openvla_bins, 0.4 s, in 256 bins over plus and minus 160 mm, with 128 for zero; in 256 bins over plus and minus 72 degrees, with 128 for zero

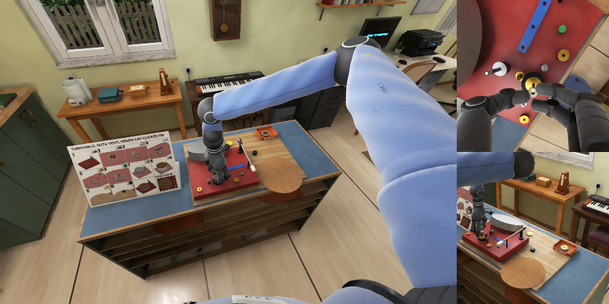R -56 114 870, 1 69 72, 66 54 -52, 5, tips 0 -16 158, 15 14 161, -15 8 159. Base. Head -7 46. Camera 1669, 0 -69 -72

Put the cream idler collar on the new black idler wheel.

129 132 132 128 128 128 0 128 128 128 128 128 128 128 128 128 128 128 128 128 128
